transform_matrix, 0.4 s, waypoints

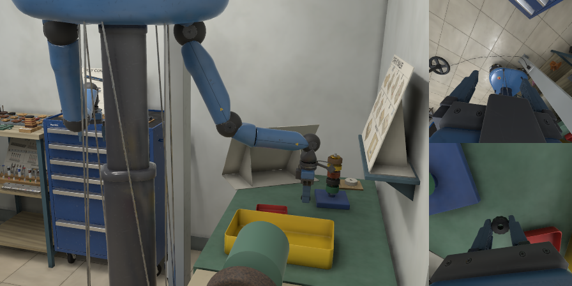R 45 -670 879, 1 0 -100, -94 34 -1, 36. L 523 199 1006, 0 0 -100, 0 -100 0, 94. Base. Camera -1531 -89 1568, 95 -13 -28, -13 -99 2
right matrix: -0.335 -0.942 0.006 0.045 -0.942 0.335 0.000 -0.670 -0.002 -0.006 -1.000 0.879; gripper: 0.036
left matrix: 1.000 0.000 0.000 0.523 0.000 -1.000 0.000 0.199 0.000 0.000 -1.000 1.006; gripper: 0.094
base: 0.000 0.000 0.000

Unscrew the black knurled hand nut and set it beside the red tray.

right matrix: -0.340 -0.940 0.006 0.042 -0.940 0.340 0.002 -0.664 -0.004 -0.005 -1.000 0.838; gripper: 0.028
